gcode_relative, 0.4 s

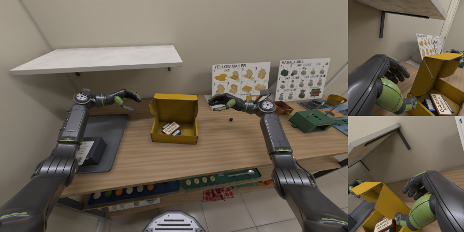R 575 -198 181, -17 94 -28, 96 23 16, 42, tips 15 18 124, 22 75 125, 4 76 125, -12 75 122, -27 78 109. L 584 197 179, -17 -83 -52, -84 40 -36, 42, tips 15 -18 124, 21 -75 125, 4 -75 125, -12 -76 122, -28 -78 110. Base. Head 0 43. Camera 106 0 542, 73 0 -68, 0 -100 0

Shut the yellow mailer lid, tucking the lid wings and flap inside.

T1 G91 G1 X7.1 Y35.0 Z2.4 A3.6 B3.5 C-1.5 S42.0
T2 G91 G1 X18.2 Y-34.1 Z2.3 A-13.7 B17.9 C-2.9 S42.7
T2 M100 (thumb) 0.0 1.4 0.0
T2 M100 (index) 0.0 -2.8 0.0
T2 M100 (middle) 0.0 -2.3 0.0
